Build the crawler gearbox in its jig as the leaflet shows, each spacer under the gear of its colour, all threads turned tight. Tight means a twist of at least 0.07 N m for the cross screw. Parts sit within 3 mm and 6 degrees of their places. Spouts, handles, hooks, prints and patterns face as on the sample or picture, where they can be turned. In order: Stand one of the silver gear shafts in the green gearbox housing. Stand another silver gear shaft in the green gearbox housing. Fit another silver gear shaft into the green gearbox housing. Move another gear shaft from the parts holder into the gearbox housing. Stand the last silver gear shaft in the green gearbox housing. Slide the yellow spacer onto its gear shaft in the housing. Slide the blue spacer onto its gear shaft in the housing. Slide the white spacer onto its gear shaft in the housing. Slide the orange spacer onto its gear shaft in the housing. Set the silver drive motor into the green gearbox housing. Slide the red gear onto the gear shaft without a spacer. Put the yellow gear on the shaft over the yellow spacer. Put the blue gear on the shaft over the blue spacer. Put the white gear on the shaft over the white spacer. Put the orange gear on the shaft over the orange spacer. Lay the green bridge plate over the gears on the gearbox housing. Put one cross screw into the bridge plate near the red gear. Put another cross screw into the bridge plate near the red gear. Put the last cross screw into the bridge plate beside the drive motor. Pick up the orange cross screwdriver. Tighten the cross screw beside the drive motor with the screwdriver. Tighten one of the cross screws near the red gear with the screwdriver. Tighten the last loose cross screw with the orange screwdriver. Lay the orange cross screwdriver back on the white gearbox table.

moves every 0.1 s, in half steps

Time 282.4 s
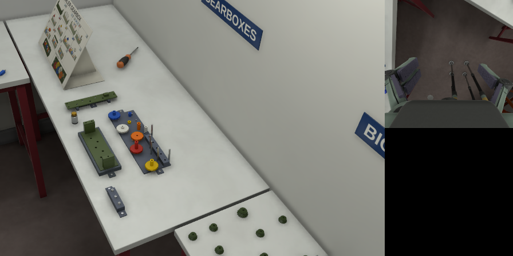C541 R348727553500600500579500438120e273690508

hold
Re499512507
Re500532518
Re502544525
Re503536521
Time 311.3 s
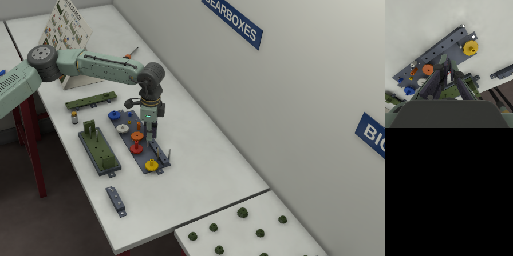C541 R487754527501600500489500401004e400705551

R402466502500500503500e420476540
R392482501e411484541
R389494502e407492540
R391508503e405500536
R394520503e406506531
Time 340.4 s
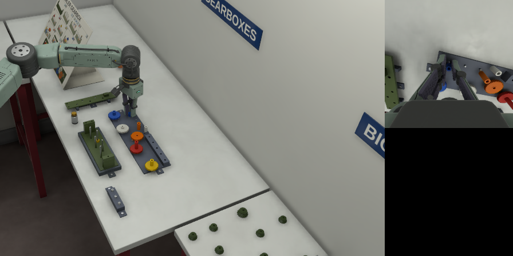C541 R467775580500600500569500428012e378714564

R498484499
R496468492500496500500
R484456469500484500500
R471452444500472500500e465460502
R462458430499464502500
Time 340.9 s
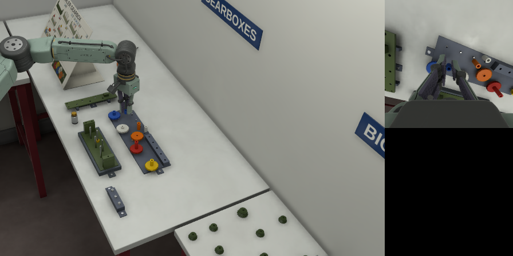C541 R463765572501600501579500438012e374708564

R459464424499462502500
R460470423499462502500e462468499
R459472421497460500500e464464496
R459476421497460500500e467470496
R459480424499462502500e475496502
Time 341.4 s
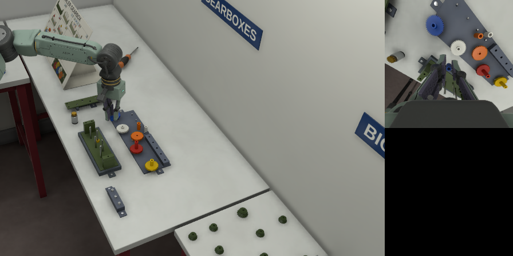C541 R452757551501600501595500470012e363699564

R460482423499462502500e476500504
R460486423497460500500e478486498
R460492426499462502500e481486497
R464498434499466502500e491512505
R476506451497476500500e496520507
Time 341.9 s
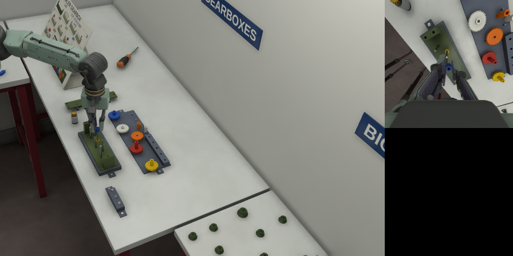C541 R443755532500600501600500502012e358698564

R486512473497486500500
R495510488499494502500
R498504496
hold
hold
R499502502
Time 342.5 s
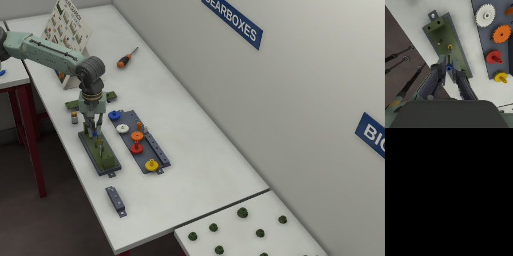C541 R441757530500600500600500506012e358699565

R499506502
R500508500
R500510500
R500522500
R500538503
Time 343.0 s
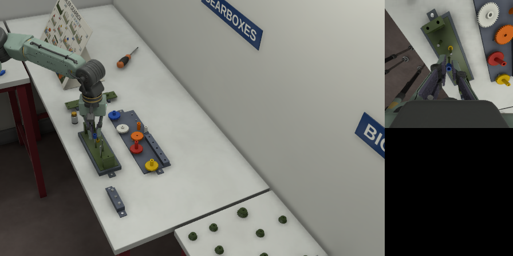C541 R441761530500600500600500506012e358701565

R502550501
R500554500
R500544500
R500528500e499506502
hold
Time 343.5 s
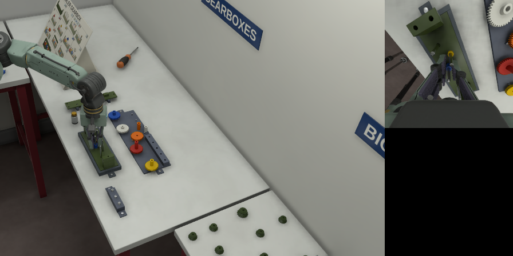C541 R441771530500600500600500506012e359706567

R500502500
R500502500
hold
R500502500500500500510
R500502500500500500506
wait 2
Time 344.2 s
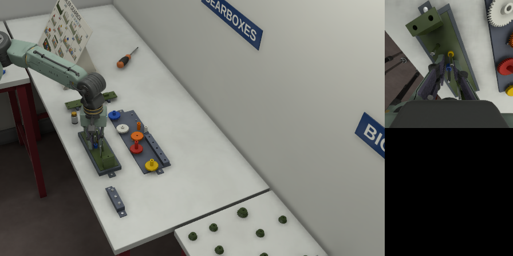C541 R441772530500600500600500506018e359706567

R500496500
R500482500
R500464500
R500436500
R502418501
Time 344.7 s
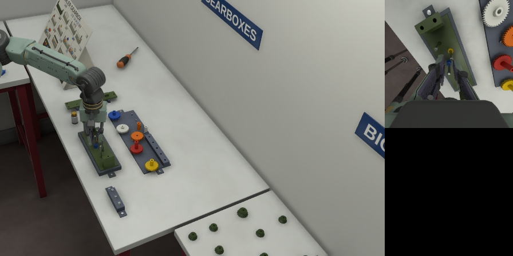C541 R441764530500600500600500506018e358703566

R512430507500512500500
R523460514500526500500e515486494
R530482520500534500500
R533494520500538500500
R535500521500540500500
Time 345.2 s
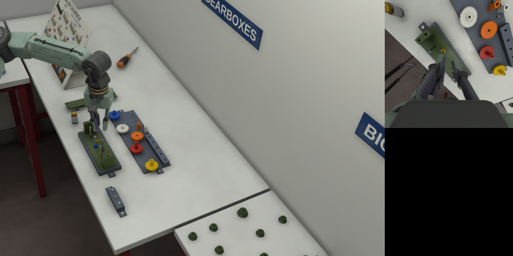C541 R447753534500600500599500484018e362701565

R536502522500540500500
R535504521500538500500
R532506521501538498500
R533506522501538498500
R533508522500538500500e527508496
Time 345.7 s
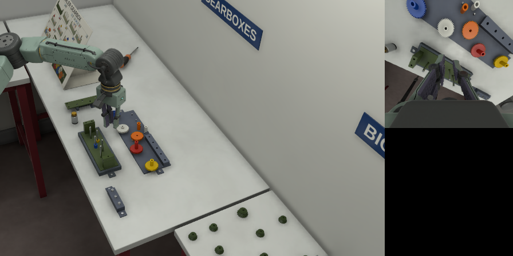C541 R456754540500600500586500450018e370706565

R535508521500538500500
R533506520501538498500
R533508520501538498500
R535510521501538498500
R535510521500540500500
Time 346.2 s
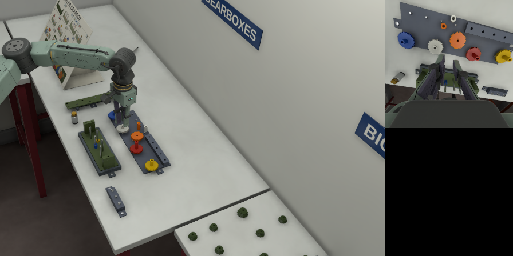C541 R465757545500600500563500422018e378710564

R532510521500538500500
R533510520501538498500e525508492
R535510521501538498500e526504490
R535512521501540498500e529508490
R535514521500540500500e530510489
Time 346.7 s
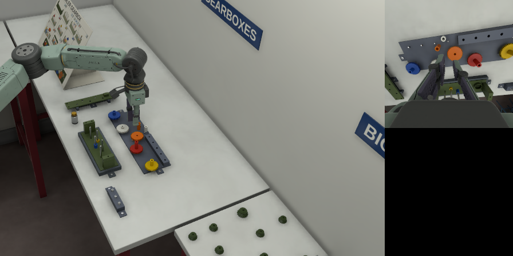C541 R474759551500600499532499405018e386712561

R533514522500538500500
R532514521501538498500
R533520520501538498500
R532522521501536498500
R524524515501528498500
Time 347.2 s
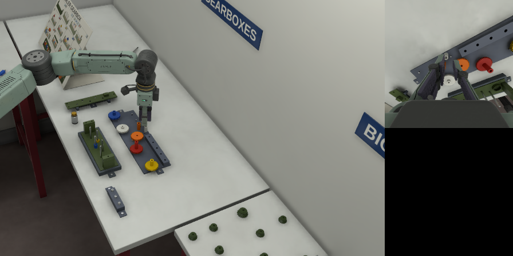C541 R483764557500600499497499400018e394716558

R514522509501518498500
R507512504
hold
hold
R500500500
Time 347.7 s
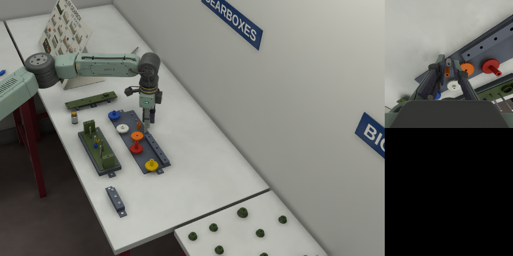C541 R485767558500600500489500401018e395718557

R500502500
R500512500
R500524500e499504502
R500526500
R500522500
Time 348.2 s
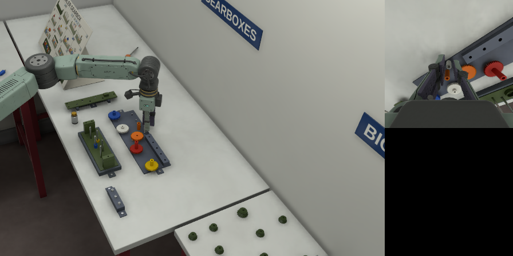C541 R485771558500600500489500401018e395719557

R500512500
hold
hold
R498500499500500500491
hold
hold
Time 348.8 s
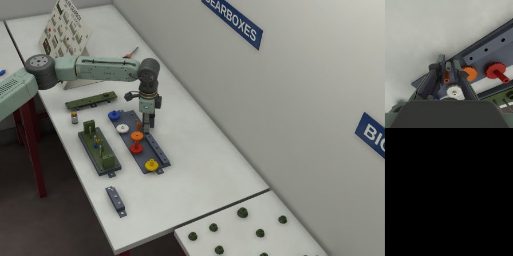C541 R485773558500600500489500401015e395720558

hold
hold
hold
R500492500500500500497
R500480500500500500497
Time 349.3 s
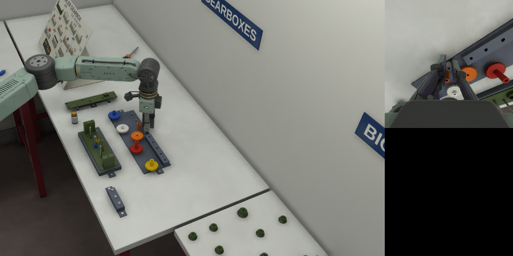C541 R485772558500600500489500401012e395719558

R500456500500500500497
R500430500500500500505
R488426490500508500500e494462498
R467442468500522500500e475464508
R450464453500530503500
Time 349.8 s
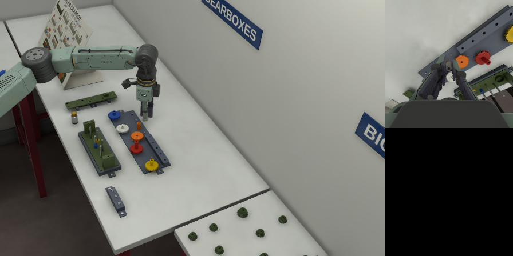C541 R482757555501600500482500402012e393712558

R445476447499534502500
R445484447499536502500
R443490447499536502500
R444492446499536502500e457484514
R444494446499536502500e457466508
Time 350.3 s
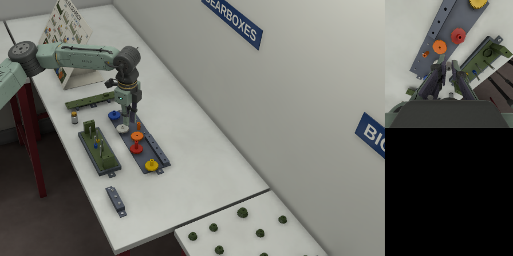C541 R467752541501600500452501412012e381710562

R442496444499536502500e460474508
R444500446499534502500e467494509
R448504449499534502500e471504510
R450508451499532502500e478508508
R459510461499526502500e481510507
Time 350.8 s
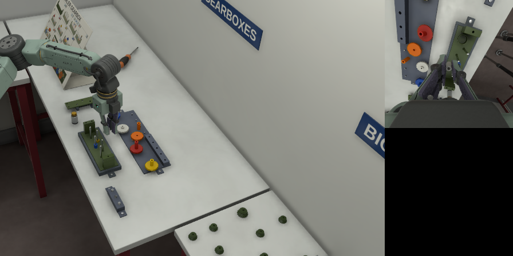C541 R453752527500600501427501431012e372707565

R474514475499516502500
R487512487499508502500
hold
hold
hold
R502502501
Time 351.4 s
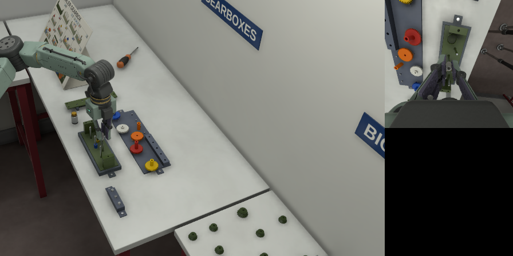C541 R449755523500600500422500437012e371708565

R503506500
R501508498
R500512500
R499524502
R499538502
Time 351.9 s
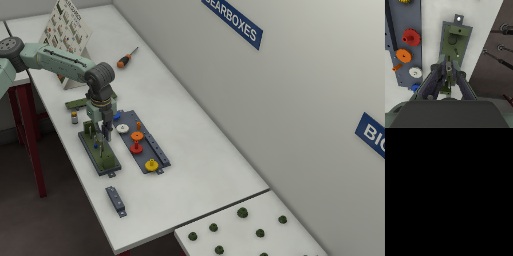C541 R449758523500600500422500437012e371710566

R499548502
R500554500e495522506
R500544500
R500530500
hold
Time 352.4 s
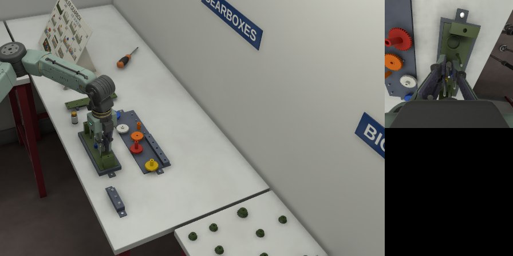C541 R449769523500600500422500437012e371716567

R500504500
hold
hold
R500502500498500499510
R500502500498500499506
hold
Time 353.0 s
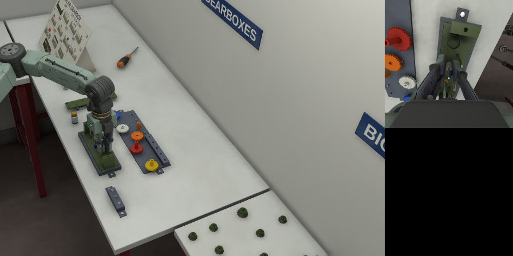C541 R449770524500600500422500437018e370716567

hold
R500490500
R500476500
R500450500
R500420500e502456491
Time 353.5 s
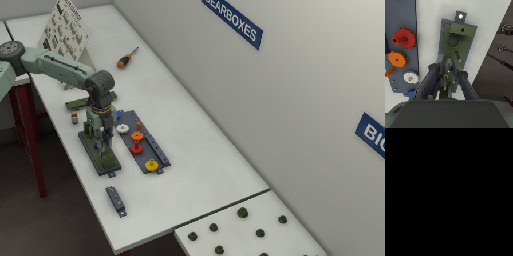C541 R449762523500600499422500437018e370714567

R516422518502502501500
R543454551502504501500
R564490576500506500500
R567512585500506500500e532510493
R566522586500506500500e536512491
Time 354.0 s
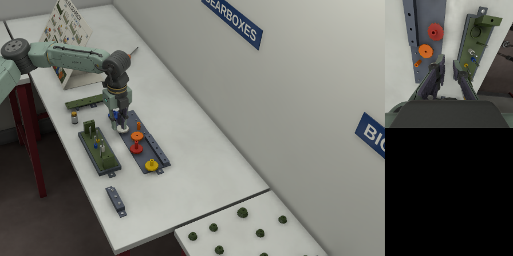C541 R462755539499600500419499441018e376710564

R569528586501506498500e540514489
R566534581501506498500e543522489
R559538573e541522488
R545538556501504498500e532520490
R526532535
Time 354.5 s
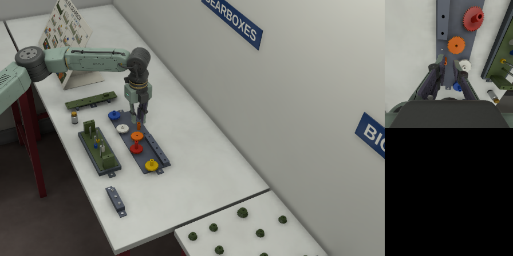C541 R477763557499600499417499444018e387715561

R512522517
R505510507
hold
hold
hold
R500514500
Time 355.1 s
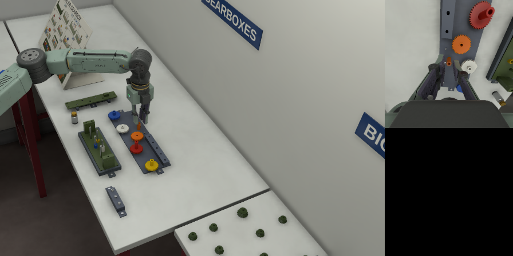C541 R477765559500600500417500444018e388716561

R500526500
R500528500
R500520500
R500512500
hold
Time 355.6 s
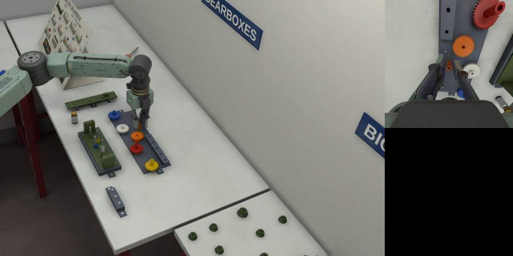C541 R478771559500600500417500444018e388719561

hold
R500500500500500500491
hold
hold
hold
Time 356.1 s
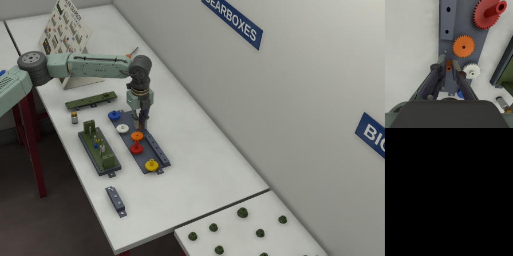C541 R478771559500600500417500444012e388719561

hold
R500500500500500500497
R498496499500500500497
R500486497500500500497
R496472492500500500505
R480458471e485472503
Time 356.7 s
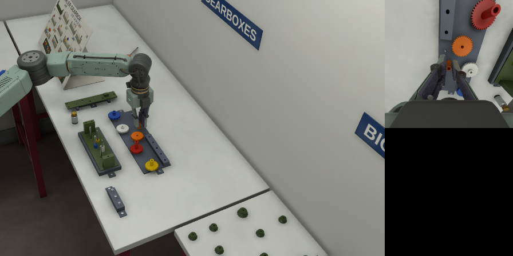C541 R477768558500600500417500444012e388718561

R464450447e471466507
R451450428e467470509
R447456420e467476509
R444464417e471480507
R443468416e476478504
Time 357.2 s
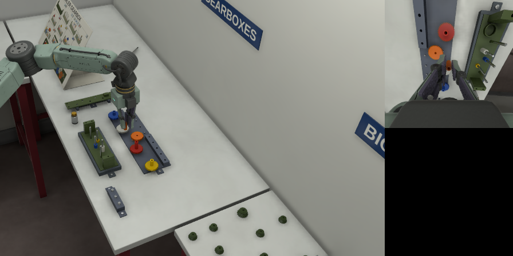C541 R465756540501600500417501444012e379711563

R441472415
R444476414
R449486421499500502500
R454494430e493488499
R469504453e496492499
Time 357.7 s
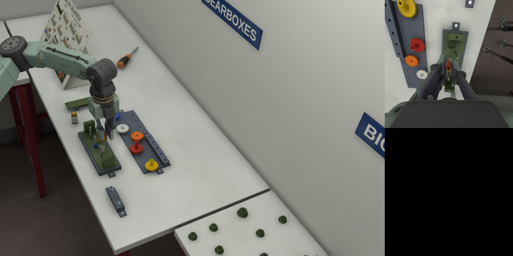C541 R451751519501600501417501444012e375707564

R485512474
R493512489
hold
hold
hold
R500502500
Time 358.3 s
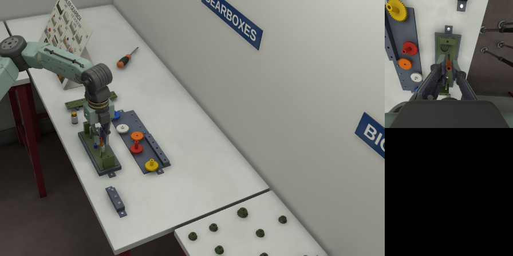C541 R449753515500600500417500444012e374707564

R500504500
R500506500
R500510500
R499524502
R499538502
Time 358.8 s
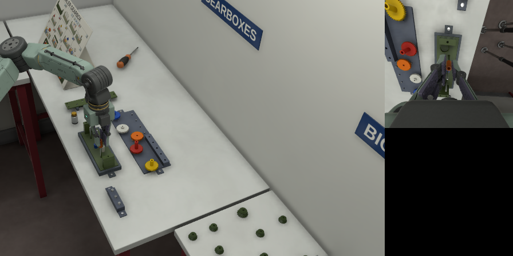C541 R449756516500600500417500444012e374709565

R499550502
R500554500e495522506
R500542500
R500528500
R500514500
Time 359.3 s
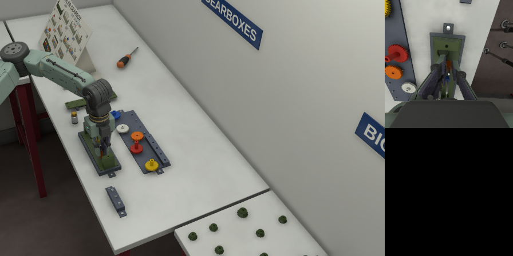C541 R449767516500600500417500445012e374714566

R500504500
hold
hold
R500502500500500500510
R500502500500500500506
hold
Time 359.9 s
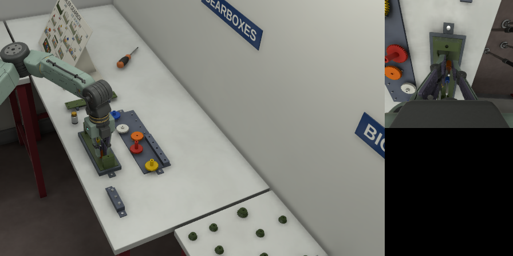C541 R449768516500600500417500444015e374715566

hold
R500490500
R500478500
R500456500
R500430500e501464493
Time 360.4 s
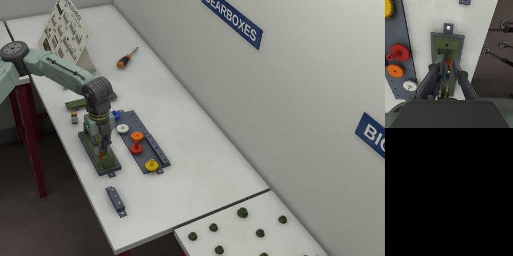C541 R449763516500600500417500444018e374713565

R490426515500500500515e485462496
R471446544e455480507
R454472571e429496514
R446494580e409482510
R445506582e407484506
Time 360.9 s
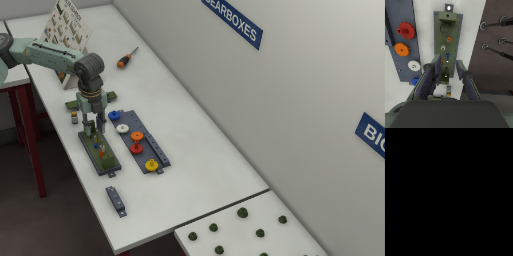C541 R440751528500600500417500444033e360707567

R444510586e412504505
R445514585e421520504
R445516585e423524501
R444520583e426526498
R444522583e431524495
